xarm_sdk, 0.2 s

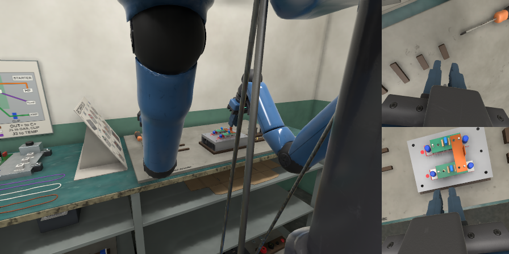R 576 -35 161, 43 15 -89, 34 -94 0, 14. L 587 352 109, 32 9 -95, 94 -17 30, 18. Base. Camera -239 195 386, 96 -4 -28, -4 -100 -1
right.set_servo_cartesian([576.1, -34.9, 161.3, 179.9, -27.1, 19.8])
right.set_gripper_position(124)
left.set_servo_cartesian([586.8, 351.6, 108.8, 162.5, -7.7, 82.1])
left.set_gripper_position(160)
base.move(0.0, 0.0, 0.0)

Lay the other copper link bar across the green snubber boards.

right.set_servo_cartesian([576.3, -35.2, 161.2, 180.0, -27.1, 19.8])
left.set_servo_cartesian([586.9, 351.3, 108.8, 162.5, -7.7, 82.1])
base.move(9.6, -5.3, -0.1)
